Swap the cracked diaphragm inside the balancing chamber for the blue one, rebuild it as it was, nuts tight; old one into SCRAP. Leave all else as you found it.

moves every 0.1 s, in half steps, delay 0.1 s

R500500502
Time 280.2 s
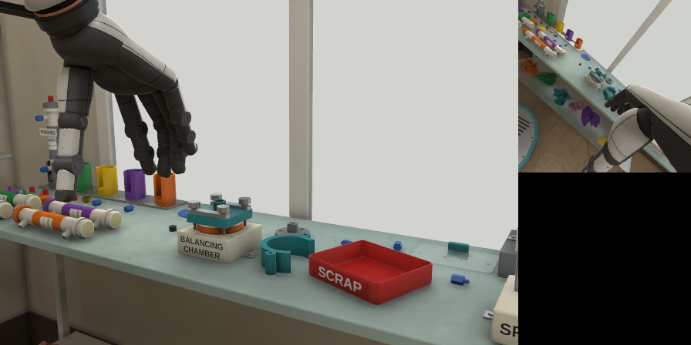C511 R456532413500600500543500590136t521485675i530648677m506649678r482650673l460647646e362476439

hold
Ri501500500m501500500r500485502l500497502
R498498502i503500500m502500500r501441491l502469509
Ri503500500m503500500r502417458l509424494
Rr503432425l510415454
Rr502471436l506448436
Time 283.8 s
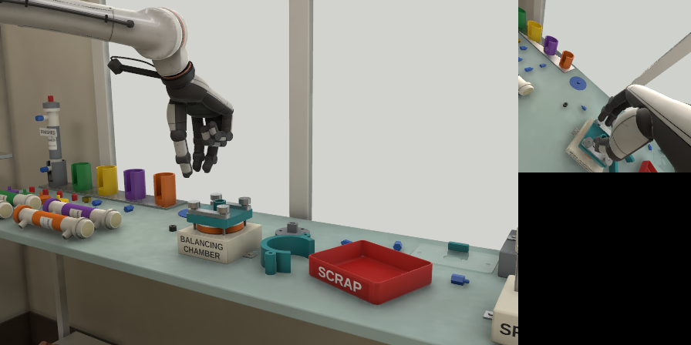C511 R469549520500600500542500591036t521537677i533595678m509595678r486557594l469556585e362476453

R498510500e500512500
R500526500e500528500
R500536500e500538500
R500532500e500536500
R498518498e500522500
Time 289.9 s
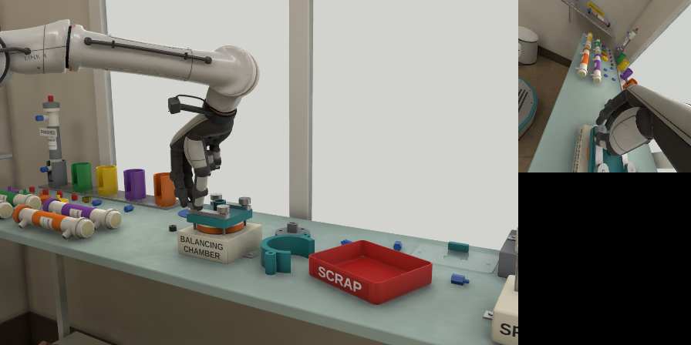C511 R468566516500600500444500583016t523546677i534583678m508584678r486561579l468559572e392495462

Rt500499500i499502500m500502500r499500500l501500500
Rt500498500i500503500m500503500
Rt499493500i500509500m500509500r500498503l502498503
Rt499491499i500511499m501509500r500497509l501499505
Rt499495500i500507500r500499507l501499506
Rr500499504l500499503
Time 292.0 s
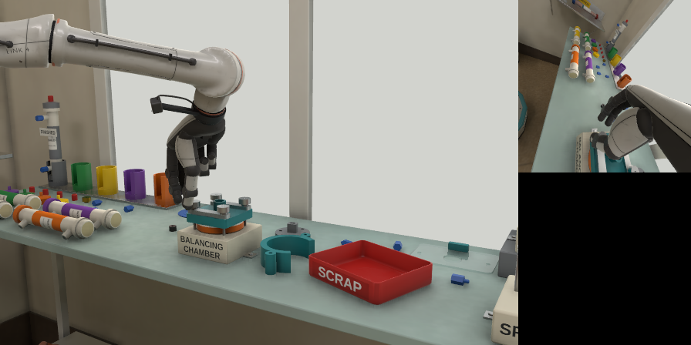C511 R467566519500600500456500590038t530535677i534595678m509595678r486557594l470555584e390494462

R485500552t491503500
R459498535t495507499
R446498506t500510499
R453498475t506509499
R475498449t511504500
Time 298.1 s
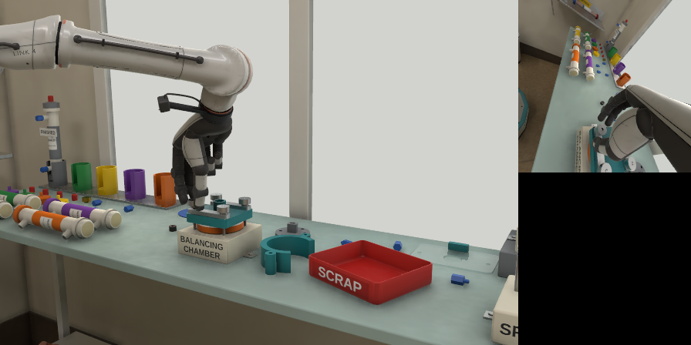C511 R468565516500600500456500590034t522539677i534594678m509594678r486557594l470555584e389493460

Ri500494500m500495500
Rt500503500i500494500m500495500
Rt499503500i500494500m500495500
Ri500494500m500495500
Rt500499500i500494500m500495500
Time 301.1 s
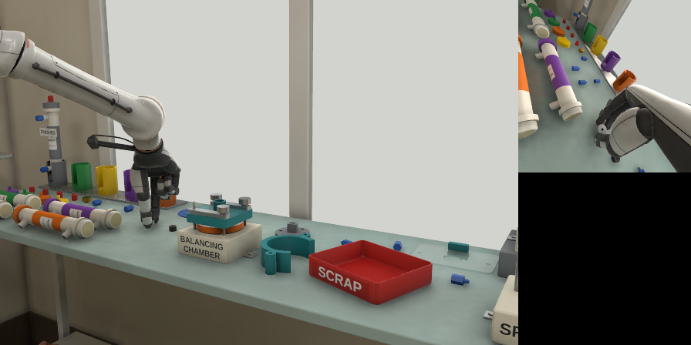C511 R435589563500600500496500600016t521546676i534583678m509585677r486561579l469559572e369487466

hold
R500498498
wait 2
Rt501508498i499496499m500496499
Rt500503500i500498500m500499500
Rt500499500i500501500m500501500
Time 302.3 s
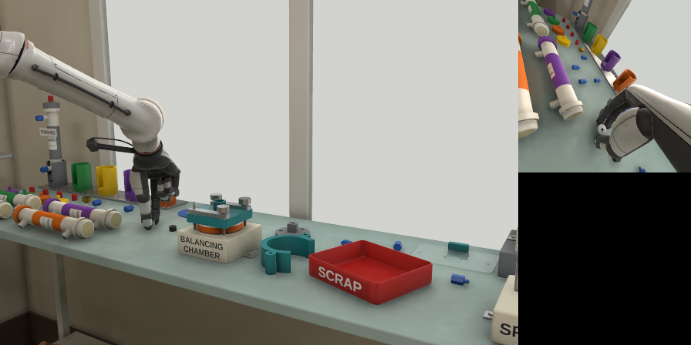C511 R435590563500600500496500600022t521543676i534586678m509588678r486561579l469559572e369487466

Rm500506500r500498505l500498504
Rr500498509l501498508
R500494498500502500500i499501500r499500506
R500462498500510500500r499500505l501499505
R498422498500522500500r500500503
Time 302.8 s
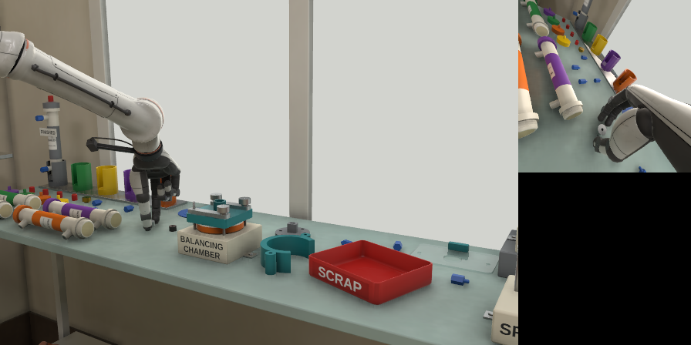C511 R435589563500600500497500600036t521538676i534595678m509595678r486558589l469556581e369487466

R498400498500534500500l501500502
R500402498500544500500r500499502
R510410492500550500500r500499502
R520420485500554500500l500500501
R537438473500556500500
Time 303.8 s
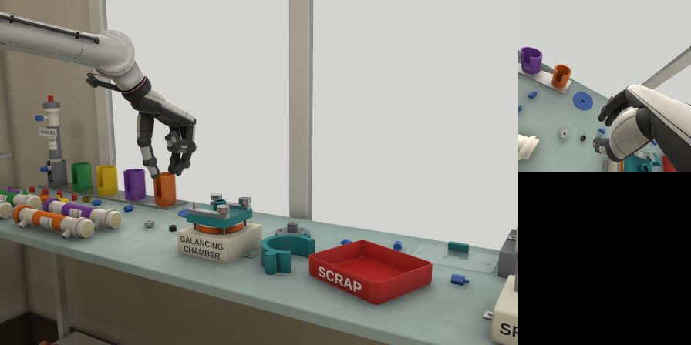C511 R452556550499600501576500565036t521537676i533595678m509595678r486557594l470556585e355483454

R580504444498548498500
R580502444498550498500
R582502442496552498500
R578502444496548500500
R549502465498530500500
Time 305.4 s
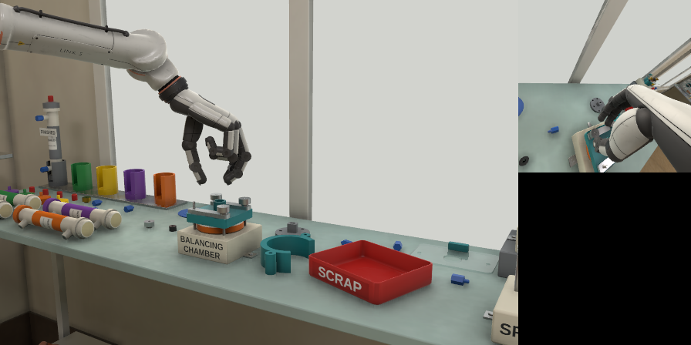C511 R478557532500600500599500514036t521537676i533595678m509595678r486557594l470556585e364485460

R500538500
R500544500
R498534500
R498520498
hold
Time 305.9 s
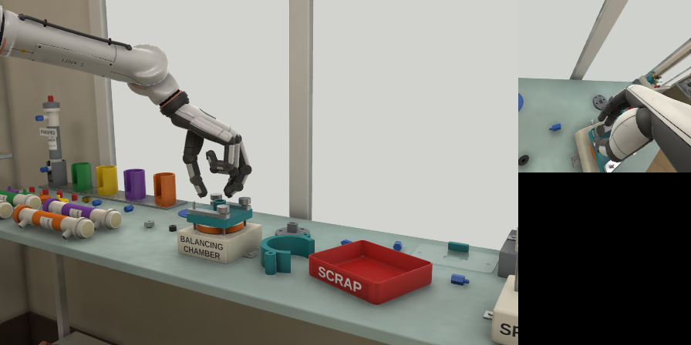C511 R478566532500600500599500514036t521537676i533595678m509595678r486557594l470556585e365485461

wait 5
R500498500
hold
hold
hold
Rt500504500i500496500m500495500
hold
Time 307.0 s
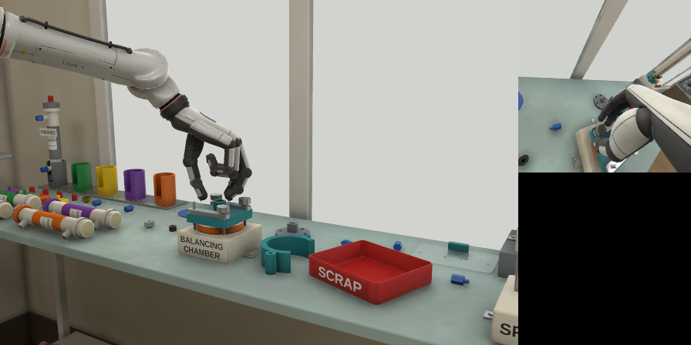C511 R479566532500600500599500514036t521538676i533595678m509595678r486557594l470556585e365485461

Rt500504500i500496500m500495500
Rt500504500i500496500m500495500
Ri500496500m500495500
Rt500503500i500496500m500495500
Rt500499500i500496500m500495500
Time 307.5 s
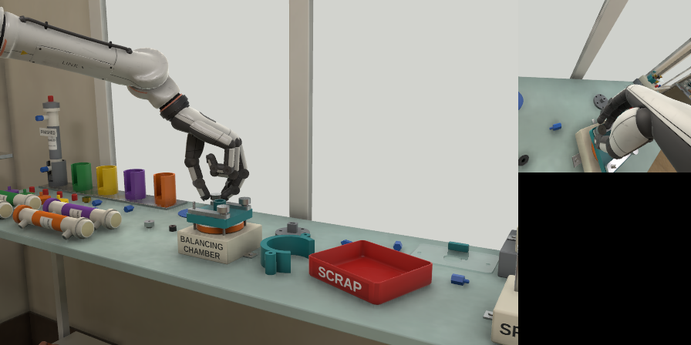C511 R479566532500600500599500514021t521544676i533587678m509585678r486557594l470556585e365485461

Ri500496500m499500500
Ri500496500m500501500
R498498498i500495500
Rt501505499i500498499m500496499
Rt501512497i499495498m499493497r500500496l501501497
Rt502519495i498492497m499490496l501501496
Rt501516496m500492497r500500496
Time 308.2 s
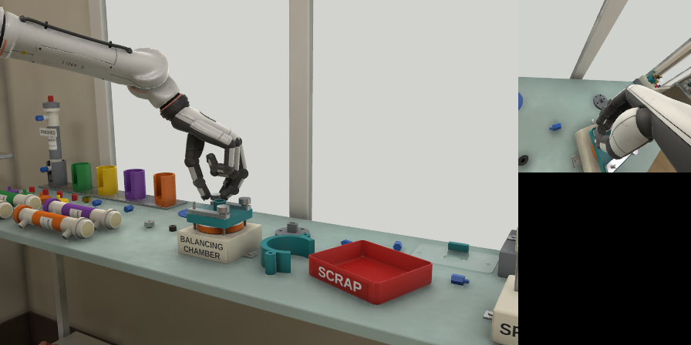C511 R479566532500600500599500514017t521545676i534583678m509584678r486557591l470556583e365485461

R498498500500488500500m500492497r500500496l501501496
R498498500500468500500i499491497r500500496
R500498498500454500500t501516495m499491496r500501496l500501497
R500498498500450500500t501519494i498490496m499490495r500501496l500500497
R498498498500448500500t502521493i498489496m499489495r500501496l500501497
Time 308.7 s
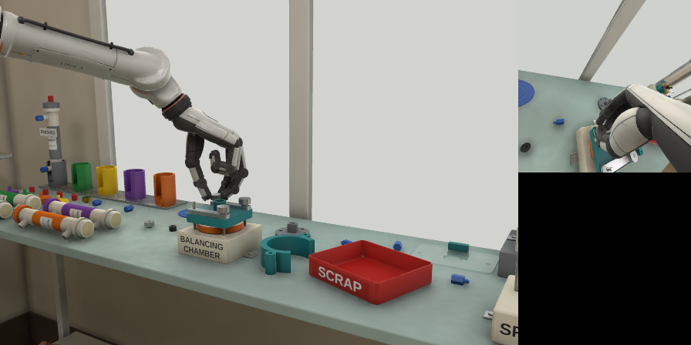C511 R479566532500600499592500538016t522546676i534583678m509583678r486558585l470558577e365485459

R498498498502448500500t502522493i498488496m500488495r499501496l500501497
R500498498502452500500t501522493l500501497
R500498498502452500500m500490496r499502498
R498498500502450502500
R498498500502446502500
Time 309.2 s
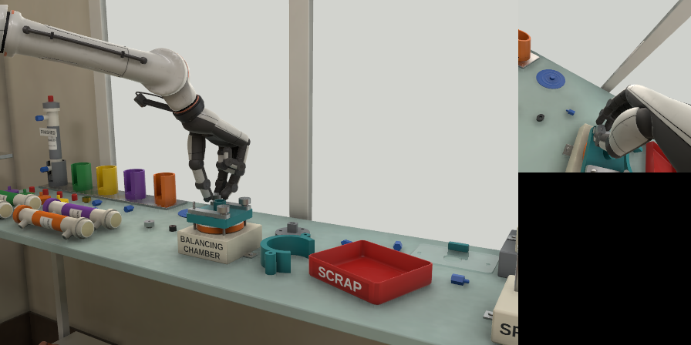C511 R479566532500600499565500576013t525547676i535583678m509581677r486560580l469559573e370486459

R498498500502442500500t497521493i497487495r500502499l500501499
R498498500502442500500t495518494i497488496m500494497
R496496500502462502500t493519493i497487495r500501499
R498496500500486502500t492513496i497490497m500497499
Rt496516495m500494498
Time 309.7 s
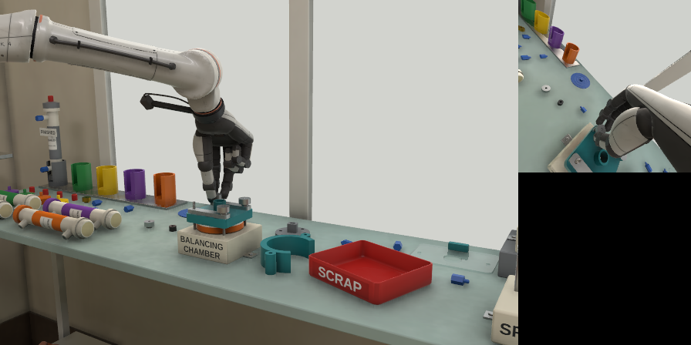C511 R479566532500600500527500596013t522547676i534582678m508581677r486561579l468560572e379489461

Rt498515495i498492497m500494497
Rt499513496i498493497m500495497
Rt499505499i499497499m500498499
Rt500499500i500501500m500501500
Rt500499500i500501500
Rt500499500i500502500m500502500
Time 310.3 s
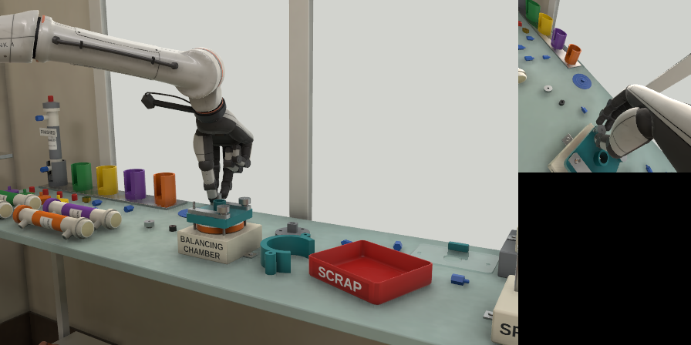C511 R479566532500600500527500596017t521545676i534584678m508583677r486561579l468560572e379489461

Rt500498500i500502500m500502500
Rt500495500i500506500m500506500r500499501l500499501
Rt500491500i499511500m500511500r500496504l501498505
R498500500t500494500i500509500r500497509l501497507
Rt500499500i500504500m501506500r500500507l502496506
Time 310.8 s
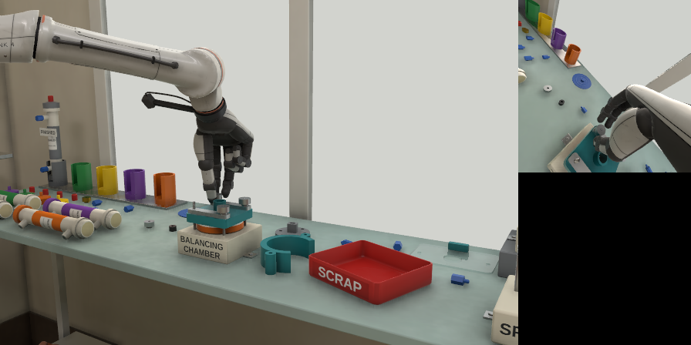C511 R479566532500600500527500596036t521537676i534595678m508593677r486558584l469557577e379489461

R498500500500502500500t500501500r500499504l501498506
R500498506500514500500r500500503l501499505
R504498512500526500500r500500503l500501504
R522498515500520500500r500500503l501500502
R542498515500508498500r500500503
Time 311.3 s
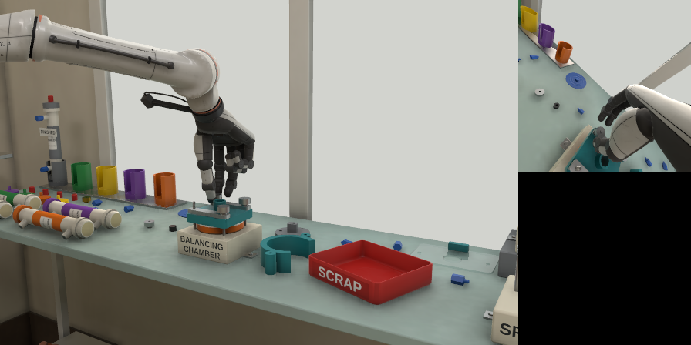C511 R480566534499600500539501592037t521537676i534595678m509595677r486558591l469555584e378488461

R537498531m500500501
R515498548t500506500r500499502
R481498549t502506500
R455496535t505506500
R446496500t508502500
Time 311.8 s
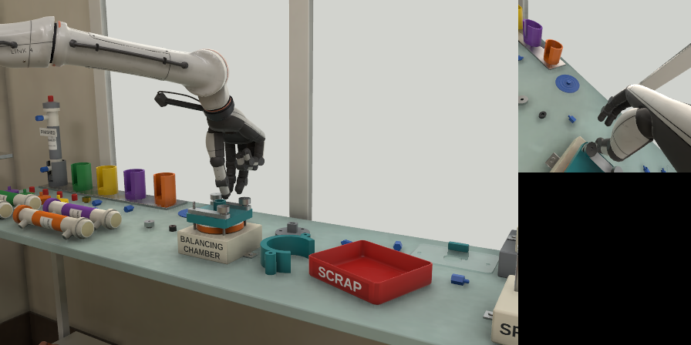C511 R483566544500600499540501592031t517543676i534595678m509596678r486557594l470555584e382491465

R453498469t507497501
R481498449t503495501
R513498448t500492501
R539500469t497494501
R552500495t493495500
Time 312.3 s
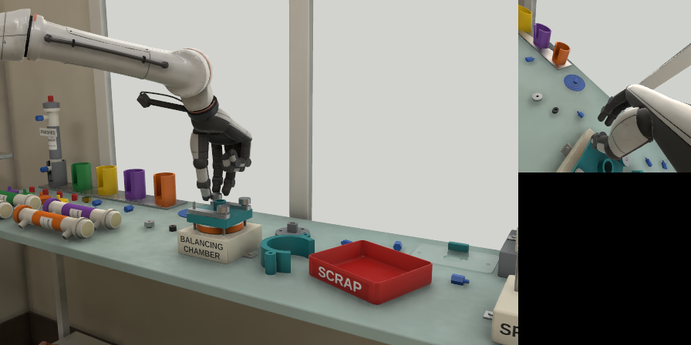C511 R480565535500600500540500591040t528534677i534595678m509595678r486557594l470555584e377488461

R541500527t492502499
R517498548t494507499
R483498548t499509499
R455498533t504509499
R444498502t507506500
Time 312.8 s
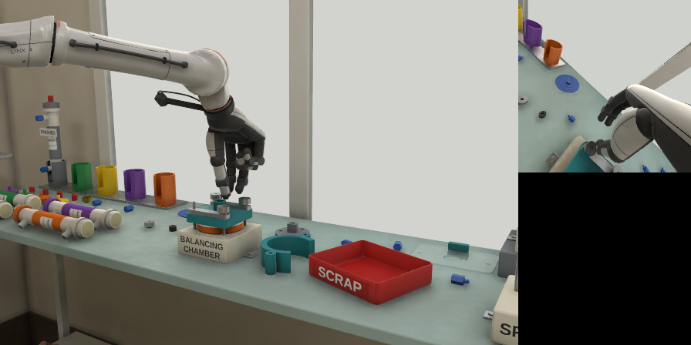C511 R483566543500600499540501592032t511542675i534595678m509595678r486557594l470555584e382491465

R447496474t512499501
R479498451t508493502
R514500446t504489502
R539500467t499490502
R552500495t493492501
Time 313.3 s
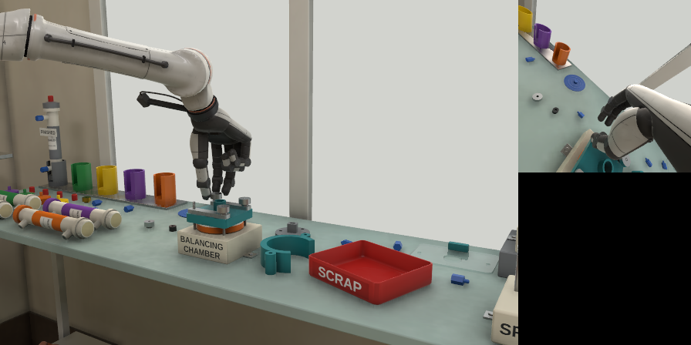C511 R480565535500600500540500592039t530535677i534595678m509595678r486557594l470555584e377488461

R543500525t491499500
R519500549t492507499
R483498550t497510499
R455498533t503511499
R444496502t508508500
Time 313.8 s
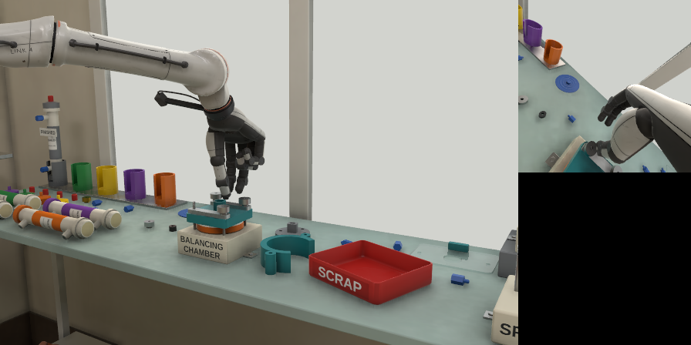C511 R483566543500600499540501592033t509541675i534595678m509595678r486557594l470555584e382491465

R449498473t514500501
R477498451t510493502
R512500446t505489502
R541500467t499490502
R554500496t494492501
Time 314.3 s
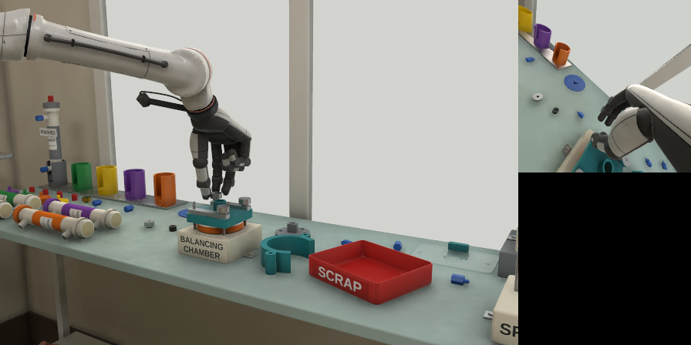C511 R480565535500600500540500592038t531535677i534595678m509595678r486557594l470555584e377488461

R543500525t491499500
R517500548t492507499
R483498550t497510499
R455498535t503511499
R444496502t508508499
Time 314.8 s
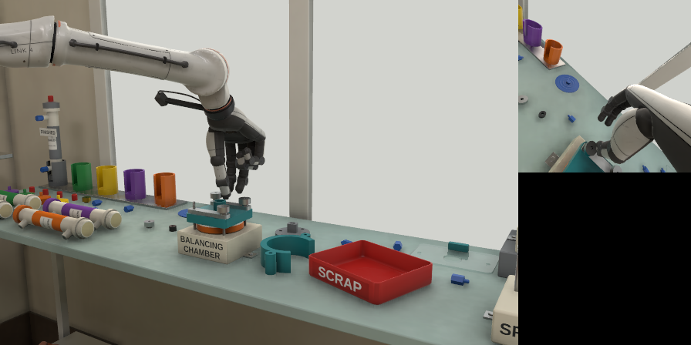C511 R483565543500600499540501592033t511541675i534595678m509595678r486557594l470555584e382491465

R447498472t512500501
R477500449t508494502
R510500446t504490503
R519500465t499490502
R511500482t494492501
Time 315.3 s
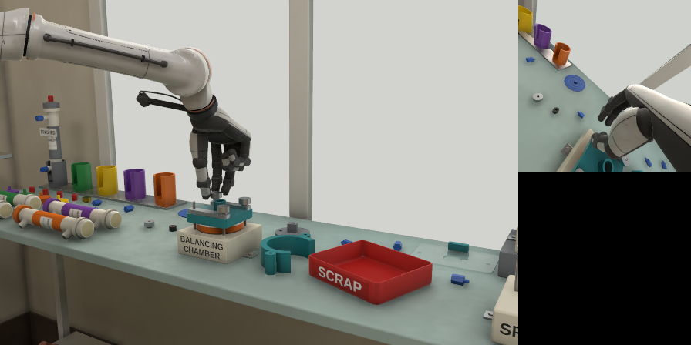C511 R479565535500600500540500592036t528538677i534595678m509595678r486557594l470555584e376488461

Rt494496500
Rt495499500
R502498500t498502500
R520498505
R540498511
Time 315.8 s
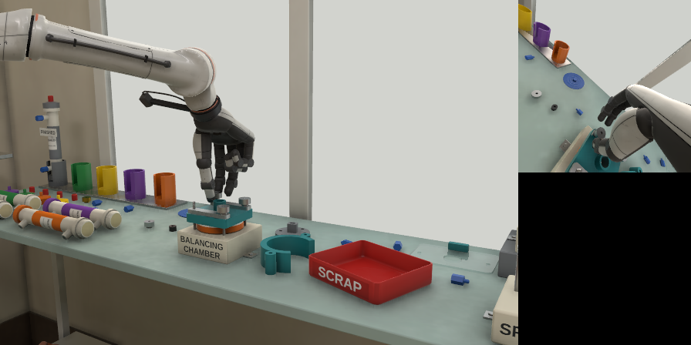C511 R481565534500600500540500592040t522534678i534595678m509595678r486557594l470555584e378488461

R537500531t499504499
R515500548t500506499
R481498547t502506499
R455498531
R446496500t505499500
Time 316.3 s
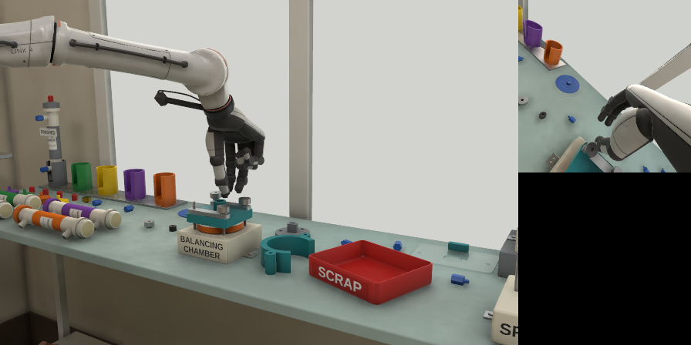C511 R482565544500600499540501592031t520543676i534595678m509595678r486557594l470555584e382490465

R453498469t503496501
R481498449t501495501
R513500448t500495501
R539500471t498496500
R552498497t496499500
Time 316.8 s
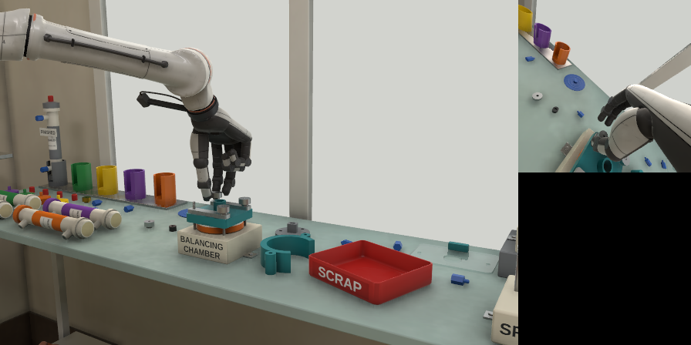C511 R480565535500600500540500592040t525534677i534595678m509595678r486557594l470555584e377488461

R539500529t496503499
R515500548t498506499
R481498547t501506499
R455498533t503504500
R444498500t505500501
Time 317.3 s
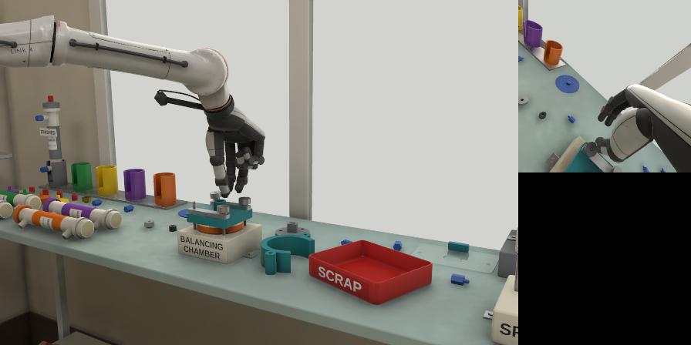C511 R482565544500600499540501592031t518543675i534595678m509595678r486557594l470555584e382491465

R453500469t505496501
R483498450t502495501
R511498448t500495501
R515498458
R503494472t496499500
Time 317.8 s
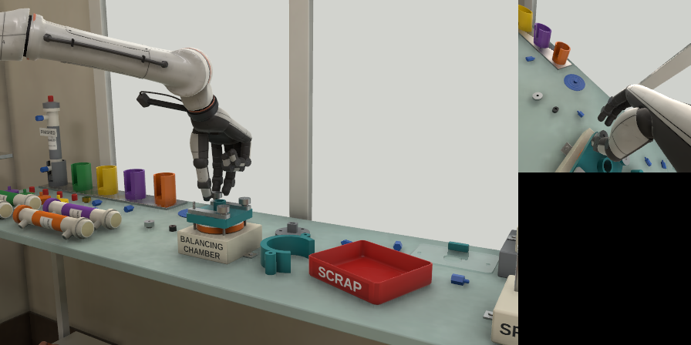C511 R479565534500600500540500592037t524537677i534595678m509595678r486557594l470555584e376488460

R494494486t498500500
Rt499501500
hold
hold
Rt499503500i500498500m500497500
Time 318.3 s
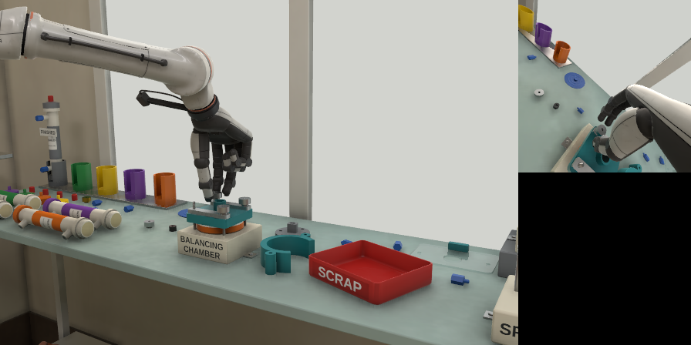C511 R478565532500600500540500592036t522538677i534595678m509595678r486557594l470555584e375487460

Rt499506500i500495500m500494500
Ri500495500
Rt500505500i500495500m500494500
Rt500505500i500495500m500494500
Rt500505500i500495500m500494500
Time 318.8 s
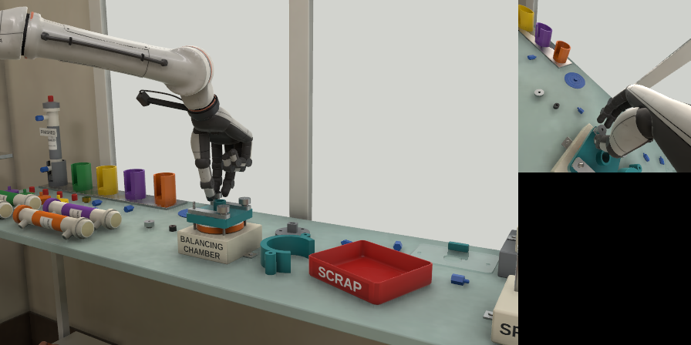C511 R478565532500600500540500592021t521545677i534588678m509587678r486557594l470555584e375487460

Rt500502500i500495500m500498500
Rt500500499i500495500
Ri500494500
Rt500505499i499499500m500497499
Rt501510498i499499499m500495498r500501498l500501498
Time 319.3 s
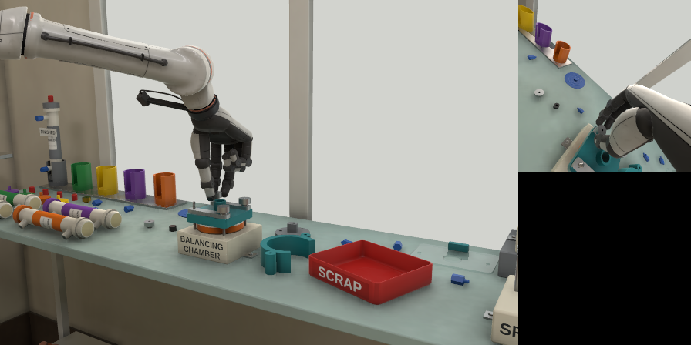C511 R478565532500600500540500592017t521545677i534582679m509585679r486557594l470555584e375487460

Rt501511498r500500496l501500496
Rt501509498i499497498r500500496l501501496
R498490498m499495498r500500496l501501496
R498478498r500500496l501501496
R500472500r500500496
